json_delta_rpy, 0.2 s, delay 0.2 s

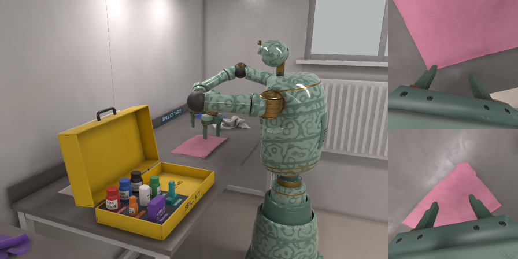R 566 -83 98, 0 1 -100, -52 -85 -1, 73. L 412 84 97, 1 1 -100, -50 -86 -2, 75. Base. Camera -253 1681 667, 41 -86 -30, -90 -43 -1

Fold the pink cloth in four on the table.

{"right": {"position": {"x": 5.9, "y": 18.7, "z": -9.4}, "rotation": {"roll": -0.1, "pitch": -0.1, "yaw": 6.6}, "grip": 0.73}, "left": {"position": {"x": 3.7, "y": -17.1, "z": -9.3}, "rotation": {"roll": 0.2, "pitch": 0.1, "yaw": 6.7}, "grip": 0.71}}
